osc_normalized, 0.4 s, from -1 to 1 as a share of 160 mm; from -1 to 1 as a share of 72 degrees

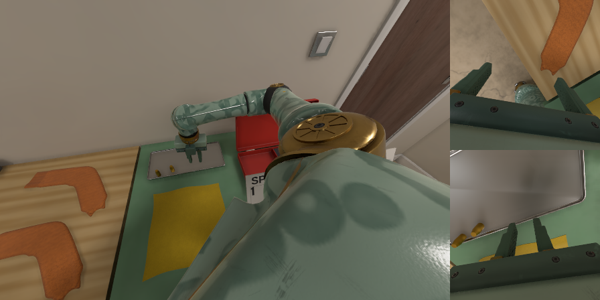R 430 -327 868, -1 0 -100, -79 -62 1, 29. L 455 260 949, 26 0 -97, 0 -100 0, 110. Base. Head -57 48. Camera 114 -66 1359, 36 -56 -74, -84 -54 0

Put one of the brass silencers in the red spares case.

[0.416, 0.335, -0.012, 0.006, -0.002, 0.080, 0.47, 0.000, 0.000, 0.000, 0.000, 0.000, 0.000, -1.00, 0.000, 0.000, 0.000, 0.000, 0.000]
